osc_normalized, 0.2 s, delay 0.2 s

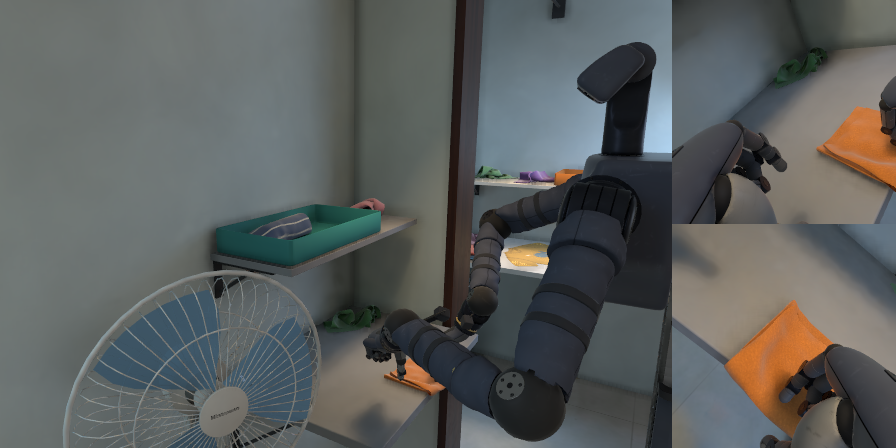R 380 0 780, -17 9 -98, 98 9 -16, 20, tips 15 22 124, 15 71 125, 6 43 74, -10 40 66, -22 39 60. L 451 170 872, 2 -32 -95, -81 55 -20, 33, tips 15 -13 124, 15 -80 125, 6 -44 75, -10 -40 66, -21 -39 59. Base. Camera 19 1109 1419, 52 -83 -21, -85 -53 0

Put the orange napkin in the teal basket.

[-0.020, -0.004, 0.001, 0.017, -0.133, -0.007, 0.39, -0.001, -0.008, 0.000, 0.000, 0.000, 0.000, 0.000, 0.000, 0.000, 0.000, 0.000, 0.000, 0.000, 0.000, 0.000, 0.000, 0.000, 0.000, 0.000, 0.000, 0.000, 0.30, 0.000, 0.000, 0.000, 0.000, 0.000, 0.000, 0.000, 0.000, 0.000, 0.000, 0.000, 0.000, 0.000, 0.000, 0.000, 0.000, 0.000, 0.000]
